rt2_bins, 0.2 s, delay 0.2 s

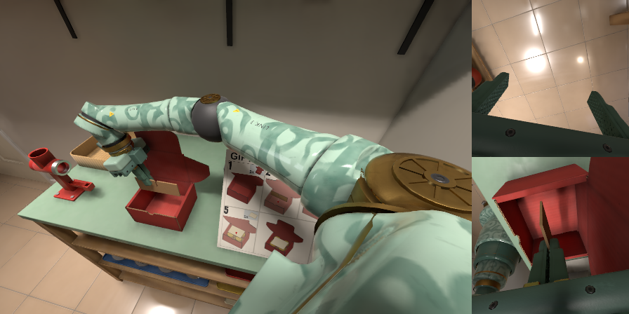R 568 -161 150, -25 -14 -96, 50 -87 -1, 2. L 375 537 40, 0 0 -100, 0 100 0, 110. Base. Head -48 42. Camera 122 -62 581, 50 -55 -67, -74 -67 0

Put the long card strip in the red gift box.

0 127 126 114 128 128 126 255 128 128 128 128 128 128 0 128 128 128 128 128
